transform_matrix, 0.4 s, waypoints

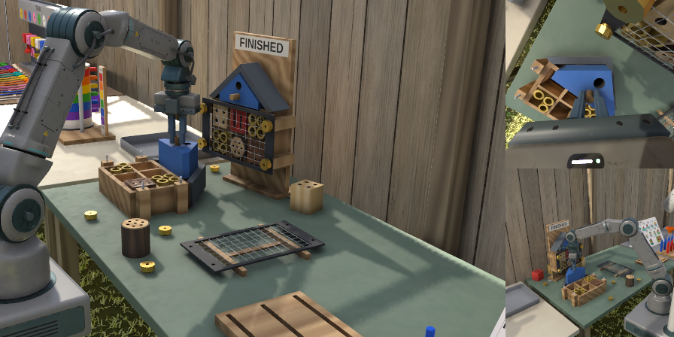R 567 215 153, 0 0 -100, 64 -77 0, 15. Base. Camera -269 -1219 597, 58 76 -30, 80 -60 3
matrix: 0.767 0.642 0.001 0.567 0.642 -0.767 -0.004 0.215 -0.002 0.004 -1.000 0.153; gripper: 0.015
base: 0.000 0.000 0.000

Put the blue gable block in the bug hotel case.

matrix: 0.767 0.642 0.001 0.567 0.642 -0.767 -0.004 0.214 -0.002 0.004 -1.000 0.148; gripper: 0.009
